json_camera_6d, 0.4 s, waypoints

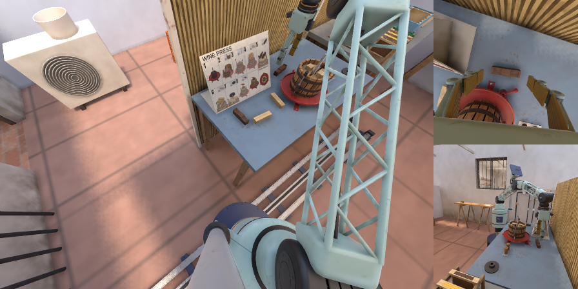R 440 -556 923, 0 45 89, 71 -63 32, 130. Base. Head 31 64. Camera 1445, 0 -44 -90
{"arm": {"position": [0.440, -0.556, 0.923], "rotation": [-0.701, -0.639, 0.316, 0.713, -0.626, 0.316], "gripper": 0.130}, "base": [0.000, 0.000, 0.000], "head": [0.539, 1.113]}

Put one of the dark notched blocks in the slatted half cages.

{"arm": {"position": [0.440, -0.529, 0.977], "rotation": [-0.701, -0.640, 0.316, 0.713, -0.632, 0.304], "gripper": 0.130}, "base": [0.000, 0.000, 0.000], "head": [0.538, 1.112]}
